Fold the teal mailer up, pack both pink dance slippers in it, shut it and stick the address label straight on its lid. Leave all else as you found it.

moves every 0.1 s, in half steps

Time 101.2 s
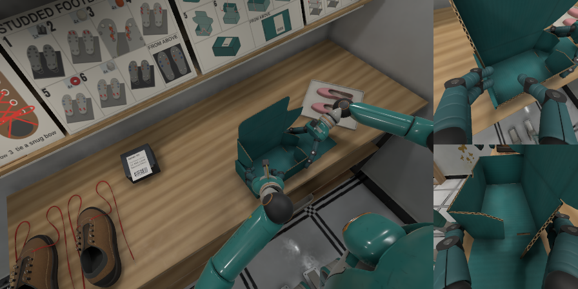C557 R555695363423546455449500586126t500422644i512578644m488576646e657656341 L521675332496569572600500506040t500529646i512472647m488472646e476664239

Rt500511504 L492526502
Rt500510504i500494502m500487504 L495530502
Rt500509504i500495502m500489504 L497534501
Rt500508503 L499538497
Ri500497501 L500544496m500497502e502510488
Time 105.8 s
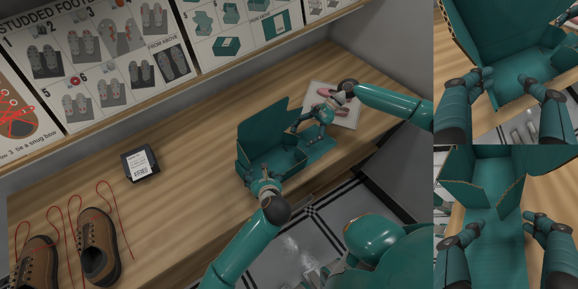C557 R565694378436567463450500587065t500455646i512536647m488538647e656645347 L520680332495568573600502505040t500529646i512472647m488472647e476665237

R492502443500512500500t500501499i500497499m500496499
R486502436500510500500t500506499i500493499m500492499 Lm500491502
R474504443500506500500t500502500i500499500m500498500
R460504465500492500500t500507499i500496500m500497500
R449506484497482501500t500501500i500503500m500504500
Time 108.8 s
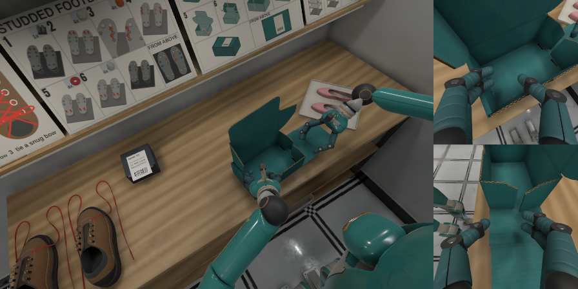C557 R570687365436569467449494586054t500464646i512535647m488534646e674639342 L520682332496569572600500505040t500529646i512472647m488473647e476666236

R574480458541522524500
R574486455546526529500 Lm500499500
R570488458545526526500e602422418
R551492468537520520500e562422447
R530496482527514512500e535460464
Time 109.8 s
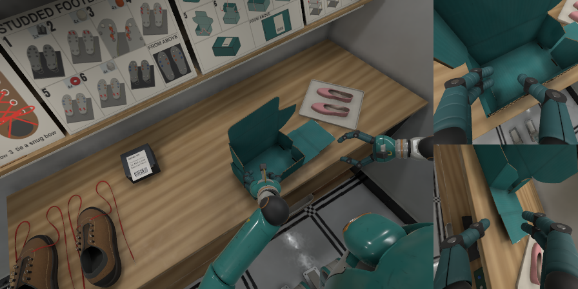C557 R597684356420547538488427567054t500464646i512535647m488535646e711641304 L520682332496569572600500505040t500529646i512472647m488472646e476666236

R519540542549526481500 Lm500499500
R516538538544526481500
R510532528535520485500
R504520518523512492500
R501510507
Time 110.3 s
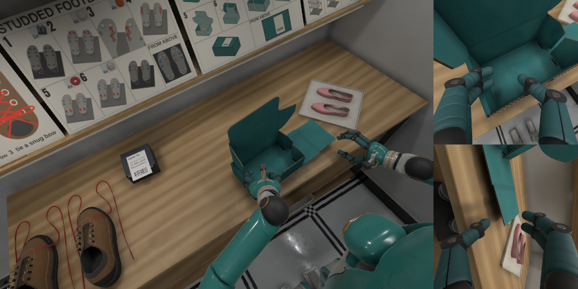C557 R601692365436538567488409540054t500464646i512535647m488535646e701669284 L520682332496569572600500505040t500529646i512472647m488472646e476666236

R499504502503502499500
hold
Lm500498501
R497500505
R493502517
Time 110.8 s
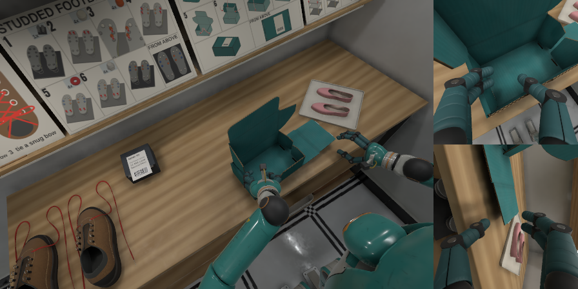C557 R601693366437537568488409539054t500464646i512535647m488535646e700670283 L520682332496569572600500505040t500529646i512472647m488472647e476666236

R488504530
R482504538
R478504541
R477502540
R478500536
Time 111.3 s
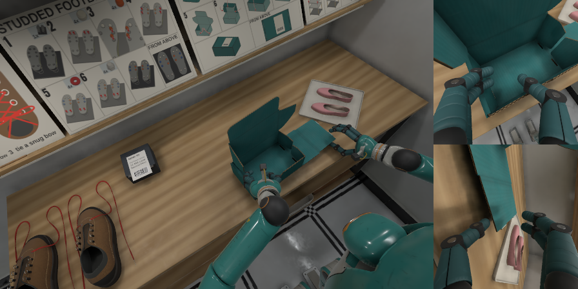C557 R596694376437537568488409539054t500464646i512535647m488535646e695672293 L520682332496569572600500505040t500529646i512472647m488472647e476666236

R482500529
R488502518 Lm500499500
R495500509
hold
R500500500
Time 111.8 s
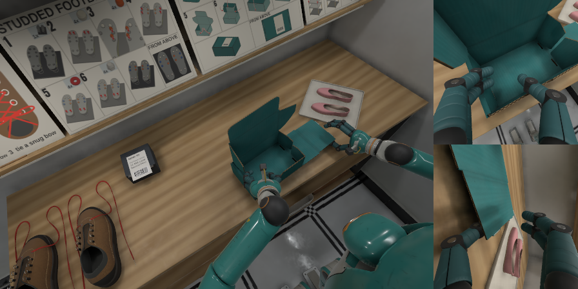C557 R593694380437537568488409539054t500464646i512535647m488535646e692672298 L520682332496569572600500505040t500529646i512472647m488472647e476666236

hold
L500498500t500491500i500508500m500508500
L500484500t500488500i500512500m500512500
L500468509498496499500t500488500i500512500m500512500
L500462521494492499500t500496499i500503499m500503499
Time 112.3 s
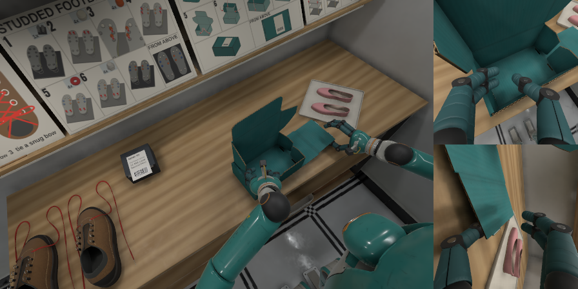C557 R593694380437537568488409539054t500464646i512535647m488535646e692672297 L520679332495570571600500507021t500519646i512481647m488481647e476665239

L500472543484480496500t500489496i500508497m500508497
L494488571473466495500t500497499i500502499m500502499e544474614
L495510574473464495500t500492498i500506499m500506499e550474606
L497536557480470496500t500491496i500508498m500508498e544488566
L498560533488482498500t500503502i500499502m500499502
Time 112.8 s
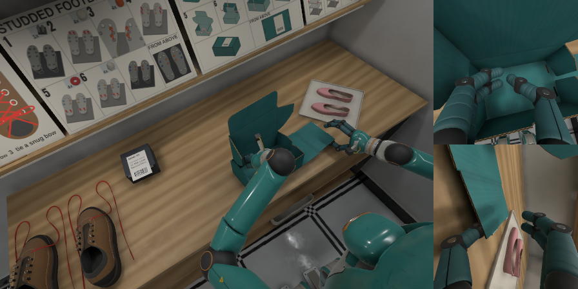C557 R593694380437537568488409539054t500464646i512535647m488535646e692672297 L518680349481584552594500534001t500508642i512490644m488490644e486659262

L498578512i500497502m500497502
L499582502500498500500
L501566498t500504501
L501552498e502516483
L500544500
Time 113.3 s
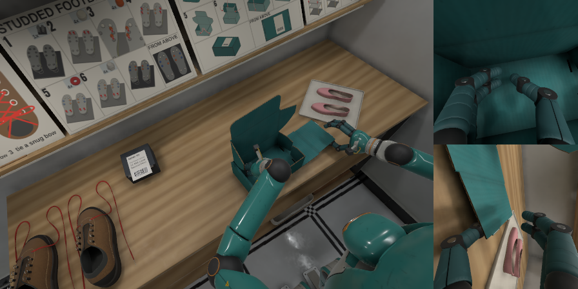C557 R593694380437537568488409539054t500464646i512535647m488535646e692672297 L518699349480584551593500536013t500516645i512486647m488485647e490666258

L498536499
L501530498
L501524498
hold
Lm500498502
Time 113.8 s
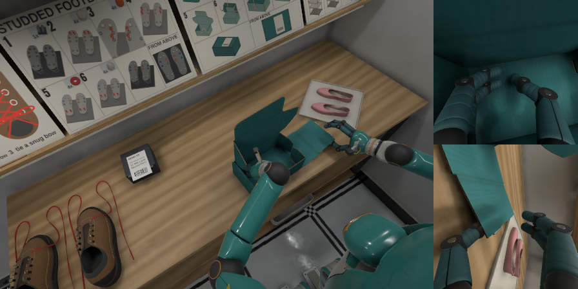C557 R593694380437538568488409539054t500464646i512535647m488535646e692672297 L517702349480583552593501536012t500516645i512486647m488487644e491667257

Rt500501499 Lm500497503
hold
R497492501 Lm500497504
R496480498 Lm500496504
R494466494499502502500 Lm500496505
R490454490496504503500
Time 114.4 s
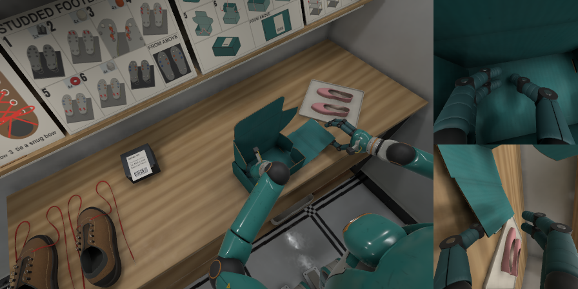C557 R593690379437537568489409539054t500464645i512535646m488535646e692672298 L518702349480583552593501536013t500516645i512486647m488486645e491667257

R486448488494504506500 Lm500495505
R483446489493504510500
R481446490490504510500
R477448492486504513500t500500501 Lm500494504
R476454494482504517500e486498526
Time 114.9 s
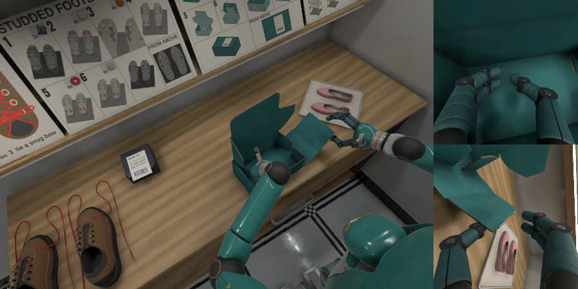C557 R588676375437538567498412548054t500463645i512535646m488535646e689673301 L518701349480583551593501536013t500516645i512486647m488486646e491667257

R474460493478502520500
R474466493475500521500 Lm500493504
R473472495473500522500
R473476495473500522500 Lm500493504
R474484493474502520500t500501500
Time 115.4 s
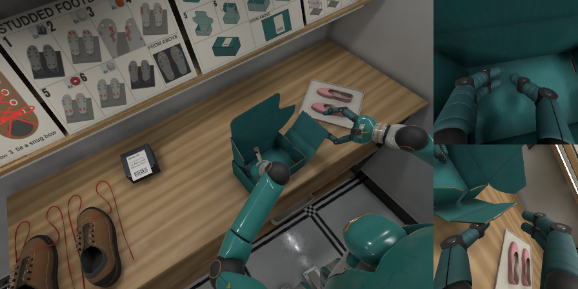C557 R581667372429540558515427567054t500463646i512535646m488535646e685673308 L518701349480583552593501536013t500516645i512486647m488486646e491667257

R476490494473506517500 Lm500492504
R476492494470506518500t500501499
R476494494470506518500
R478494495471508516500
R479498493472508514500
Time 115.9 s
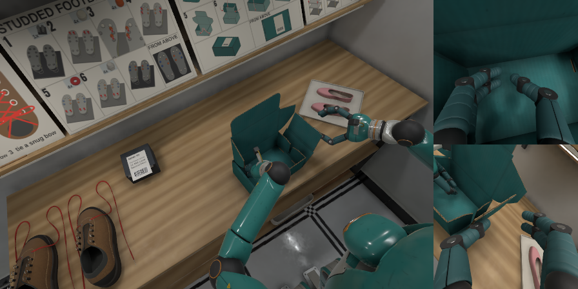C557 R575664370425543551529452583053t500465645i512535647m488535646e676677310 L518701349480583552593501536013t500516645i512486647m488485646e491667257

R477504492470510514500 Lm500492504
R477506492469510511500
R477506492468510510500
R474510489468512508500
R469512486471512507500t500499501
